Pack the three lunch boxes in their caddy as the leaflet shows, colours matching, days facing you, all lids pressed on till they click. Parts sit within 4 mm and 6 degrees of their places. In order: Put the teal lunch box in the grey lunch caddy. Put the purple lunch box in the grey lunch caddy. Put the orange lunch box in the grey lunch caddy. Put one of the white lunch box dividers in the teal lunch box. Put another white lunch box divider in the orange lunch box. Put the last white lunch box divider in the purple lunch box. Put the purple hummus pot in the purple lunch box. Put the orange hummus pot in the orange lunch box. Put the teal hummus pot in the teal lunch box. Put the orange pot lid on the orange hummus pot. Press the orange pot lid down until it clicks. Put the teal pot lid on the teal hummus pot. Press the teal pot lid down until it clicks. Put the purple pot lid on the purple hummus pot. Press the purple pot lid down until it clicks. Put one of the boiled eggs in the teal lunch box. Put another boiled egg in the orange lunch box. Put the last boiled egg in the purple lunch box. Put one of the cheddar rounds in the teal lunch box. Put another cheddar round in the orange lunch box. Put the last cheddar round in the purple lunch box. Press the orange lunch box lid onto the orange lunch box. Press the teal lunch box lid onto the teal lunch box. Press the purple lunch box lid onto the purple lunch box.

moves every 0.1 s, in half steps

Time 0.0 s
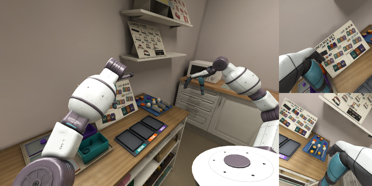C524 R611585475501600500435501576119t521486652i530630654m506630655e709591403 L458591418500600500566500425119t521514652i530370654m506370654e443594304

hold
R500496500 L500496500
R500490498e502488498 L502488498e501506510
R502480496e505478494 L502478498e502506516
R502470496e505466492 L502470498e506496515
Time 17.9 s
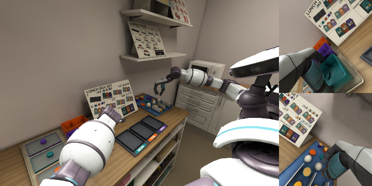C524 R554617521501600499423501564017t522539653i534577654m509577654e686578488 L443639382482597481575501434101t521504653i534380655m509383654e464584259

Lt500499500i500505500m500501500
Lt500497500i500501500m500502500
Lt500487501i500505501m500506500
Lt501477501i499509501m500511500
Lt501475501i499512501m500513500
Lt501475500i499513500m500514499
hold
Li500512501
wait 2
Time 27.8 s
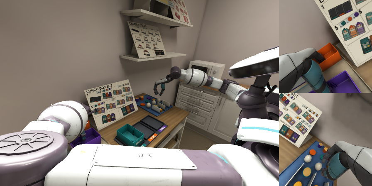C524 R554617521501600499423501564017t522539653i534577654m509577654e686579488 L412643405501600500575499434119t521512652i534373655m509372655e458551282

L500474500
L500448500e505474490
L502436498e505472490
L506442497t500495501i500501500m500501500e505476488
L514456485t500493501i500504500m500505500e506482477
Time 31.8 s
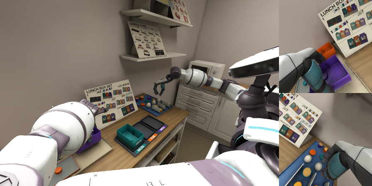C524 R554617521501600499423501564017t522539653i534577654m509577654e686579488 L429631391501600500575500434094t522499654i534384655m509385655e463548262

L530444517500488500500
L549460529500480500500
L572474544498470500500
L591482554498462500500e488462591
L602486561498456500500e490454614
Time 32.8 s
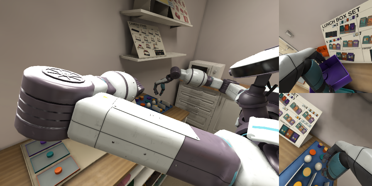C524 R554617521501600499423501564017t522539653i534577654m509577654e686578488 L469617415501600501599500488094t522499654i534384655m510385655e463530309

L610498564498454500500e536488653
L610500564498456500500e546494652
L610504564498456498500e553498644
L610508562498454498500e573476642
L608510562498454500500e594454639
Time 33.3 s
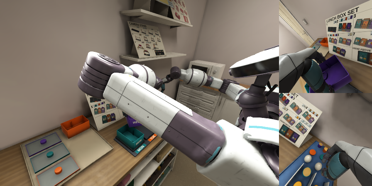C524 R554618521501600499423501564017t522539653i534577654m509577654e686578488 L500617434501600501594499534094t522499654i534384655m510385655e475527348

L608510564498456500500e599464629
L608512562498456498500e586500616
L602512559498458498500e576520600
L587512551498464500500e580504585
L572516542500470500500e581486569
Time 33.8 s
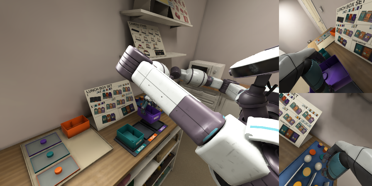C524 R554618521501600499423501564017t522539653i534577654m509577654e686578488 L527620450500600500574500568094t522499654i534384655m510385655e498524378

L555526530500478498500e583464551
L536536520500486498500e580460541
L517542510500492500500e555478528
L504540502e526498517
L498526500e508502505
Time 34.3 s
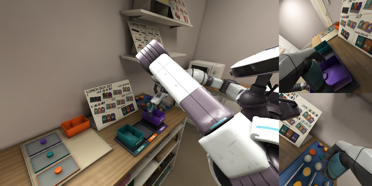C524 R554617521501600499423501564017t522539653i534577654m509577654e686578488 L536630455500600500564500577094t522499654i534384655m510385655e515519388

L498508500
hold
hold
hold
hold
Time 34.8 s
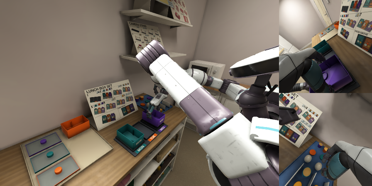C524 R554617521501600499423501564017t522539653i534577654m509577654e686578488 L536631455501600500564500576094t522499654i534384655m510385655e515519389

L498502500
L498506498
L498510498502500500500e502498500
L498510498e504496500
L498510498e504500502
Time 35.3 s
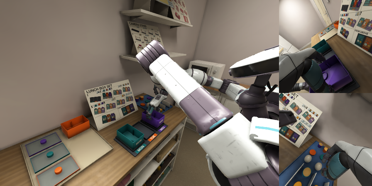C524 R554617521501600499423501564017t522539653i534577654m509577654e686578488 L535633454500600501564499576094t522499654i534384655m510385655e516519389

L500510500e504500502
L500510500e504500502
L500510500e504504504
L500512498e504504504
L498512500e504504504
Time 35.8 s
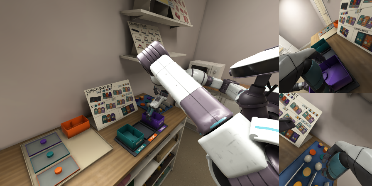C524 R554618521501600499423501564017t522539653i534577654m509577654e686578488 L535636454501600501564499576094t522499654i534384655m510385655e517520390

L498510500e506502505
L500512498e504502502
L500508498e502502502
Le502502502
hold
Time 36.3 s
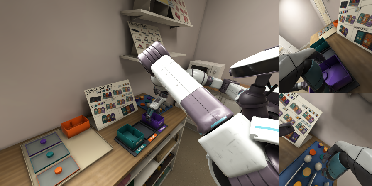C524 R554617521501600499423501564017t522539653i534577654m509577654e686578488 L535638454500600501565499576094t522500654i534385655m510385654e518520391

hold
hold
L500500500
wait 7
Lt501481501i499508501m499509500
Lt500493501i499503500m500503500
Lt500501500i500499500m501500500
Lm500499500
Li500499500
Lt500500501m500499500
L500498500t500501500i500498500m500498500
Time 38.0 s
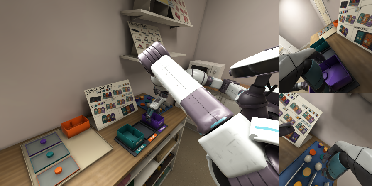C524 R554617521501600499423501564017t522539653i534577654m509577654e686578488 L535638454500600501564499576100t521503654i534383655m510383654e518520391

L500480500i500499500
L500460500m500499500e484490484
L494450497500502500500e470496479
L486454495500504500500i500499500m500498500e460504476
L469466489500510498500t500501500e441518468
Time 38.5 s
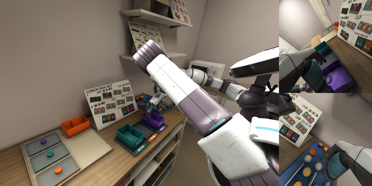C524 R554617521501600499423501564017t522539653i534577654m509577654e686578488 L533627454500600501566499575102t521503654i534381655m510381654e512519386

L448478480500518498500i500498500e424526456
L421484470500526500500t500501500m499499500e422510439
L400480461500532500500e429486426
L390478456500536500500e433474414
L388476454500536500500e437468407
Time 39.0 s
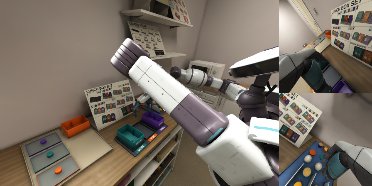C524 R554618521501600499423501564017t522539653i534577654m509577654e686579488 L512623445501600500582499557104t521504654i534379655m509379654e493519369

L388476454500538502500e424494398
L386478456502538502500e419512389
L384480456502536500500e432504386
L386478454500536500500e448490386
L388476454500538502500e456492387
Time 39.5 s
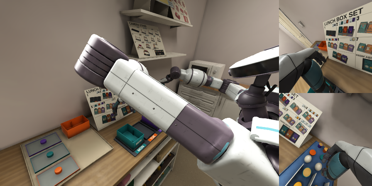C524 R554617521501600499423501564017t522539653i534577654m509577654e686578488 L479616431502600500598498522104t521504654i534379655m509379654e476517340

L390478456502538502500e450516380
L387482462502538500500e448538380
L385492466502536500500t500501500
L384500474502536500500
L385506482502536500500e478530419
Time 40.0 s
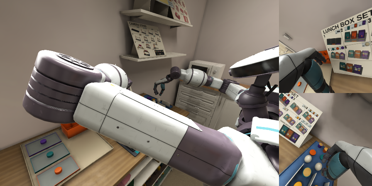C524 R554617521501600499423501564017t522539653i534577654m509577654e686578488 L449613422502600499599498487105t521505654i534379655m509379654e465525310

L386514490502536500500e483532436
L386520496502538502500e485534450
L383530502502538502500e486540464
L383536508504536500500e486544480
L386540512504534500500e486546495
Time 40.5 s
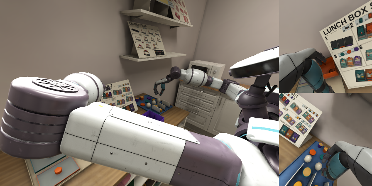C524 R554617521501600500423501564017t522539653i534577654m509577654e686579488 L419620421501600499589498454105t521505654i534379655m509379654e461534299

L392536515504532500500e487548505
L410534513504528500500e491540511
L429530511502522500500e492538515
L455528509502514502500e495530514
L475532505502508502500e495526510
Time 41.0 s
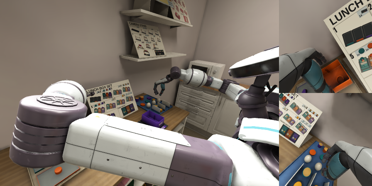C524 R554617521501600500423501564017t522539653i534577654m509577654e686579488 L399629423501600499577498436105t521505654i534379655m509379654e459544303

L490522501e498514502
L496510500502500500500e500502500
hold
L502496502502500500500
L502502502
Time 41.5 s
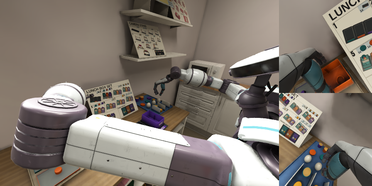C524 R554617521501600499423501564017t522539653i534577654m509577654e686578488 L399631423501600500576499436105t521505654i534379655m509379654e458546303

L500518500
L500536500
L502544500502498500500
L502538500
L500522500
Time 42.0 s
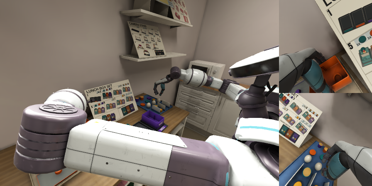C524 R554618521501600499423501564017t522539653i534577654m509577654e686579488 L399639423501600501577500436105t521505654i534379655m509379654e458550303

hold
hold
Lm500501500
Lt500497500i500504500m500505500
Lt500493500
Lt500492500i500503500m500505500
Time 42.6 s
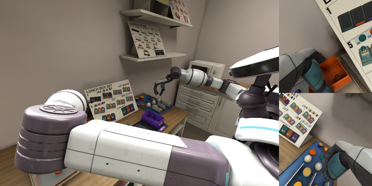C524 R554617521501600499423501564017t522539653i534577654m509577654e686579488 L399640423501600501577500436099t522502654i534383655m509383654e458550304

Lt500503500i500503500m501500500
Lt500498500i500501500m500502500
Lt500487501i499504500m500506500
Lt501477501i499509501m500511500
Lt500476501i499512501m500513499
Lt500476500i499513501m500514499
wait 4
L500500498
hold
hold
hold
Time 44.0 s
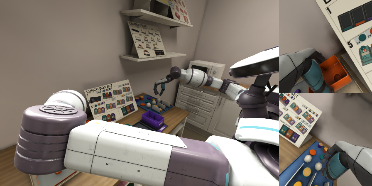C524 R554617521501600499423501564017t522539653i534577654m509577654e686578488 L399640423500600501577500436094t521499654i533385655m509385654e458550303

Re500500500 L500472498e502482496
L502440498e503472492
L502404500e505460488
L506388497500502500500e508452485
L518386486e509450469
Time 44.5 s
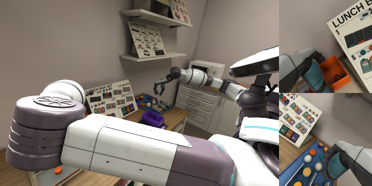C524 R554617521501600499423501564017t522539653i534577654m509577654e686578488 L399622423500600501577500436094t521499654i533385655m509385654e459542300

L533396475498504500500e511454455
L550406461500506500500e511460437
L568418449500510498500e512466423
L577426440498510498500e515472415
L583430436498510498500
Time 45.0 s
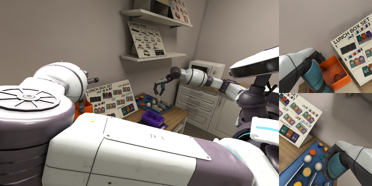C524 R554617521501600499423501564017t522539653i534577654m509577654e686579488 L414599412500600501572501431094t521499653i533385655m509385654e462532282

L585434437498512498500e511510413
L585438441498514498500e513512419
L586444449498516498500e515502433
L589450461498520498500e511508449
L591460473498524498500e506520458
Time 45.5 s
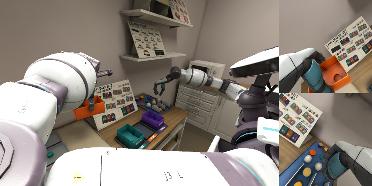C524 R554617521501600499423501564017t522539653i534577654m509577654e686578488 L435584399500600501564501423094t521499653i533385655m509385654e466534262

L592470484498528498500
L591480495498534498500
L594488508498538498500
L596498520500544496500
L599506533500548496500e494494523
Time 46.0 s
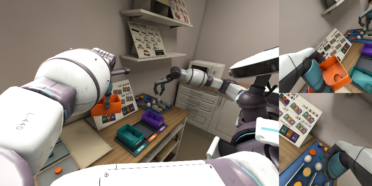C524 R554617521501600499423501564017t522539653i534577654m509577654e686579488 L462578398500600501534501406094t521499653i533385655m509385654e467536259

L600518545500552498500
L601524557500556498500
L602532563500558496500e480506574
L604534567500558496500e481506588
L604534567500560498500e482510599
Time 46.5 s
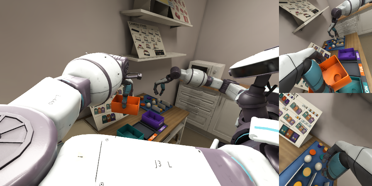C524 R554617521501600499423501564017t522539653i534577654m509577654e686579488 L489584412501600500484500401094t521499653i533385655m509385654e462536276

L602534567500560498500e483518605
L594540562500554496500e487522603
L585550555500548496500e490528593
L564564541502536498500
L545580529502526498500
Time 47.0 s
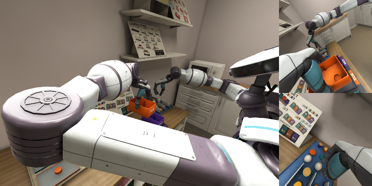C524 R554618521501600499423501564017t522539653i534577654m509577654e686579488 L511594427501600500443500418094t521499653i533385655m509385654e459542301

L523596514500514498500e492552533
Re500500500 L510610505500506498500e494550517
L502610500e493548505
L502598500e495542506
L502578500
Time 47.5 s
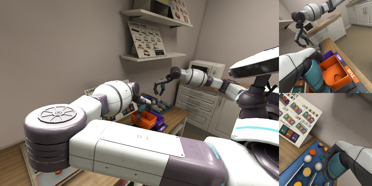C524 R554617521501600499423501564017t522539653i534577654m509577654e686579488 L515624430502600500436501423094t521499653i533385655m509385654e457555307

L500554500
L500528500
hold
hold
hold
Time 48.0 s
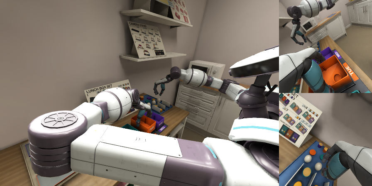C524 R554617521501600499423501564017t522539653i534577654m509577654e686578488 L515631430502600500436501423094t521499653i533385655m509385654e457559308

L500500500
L500504500
L500508500
L500510502502498502500i500512501
L500512502
